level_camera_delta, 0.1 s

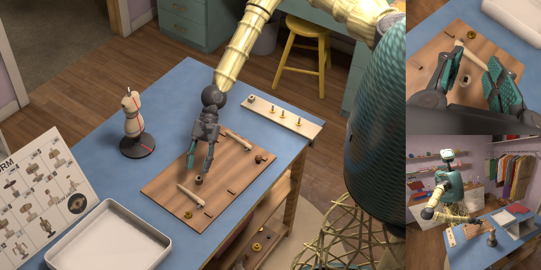R -42 1301 1117, -24 67 -70, -95 -1 32, 44. Base. Camera 1400, -1 72 69, 100 2 0

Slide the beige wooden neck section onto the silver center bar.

R501504499500501500500
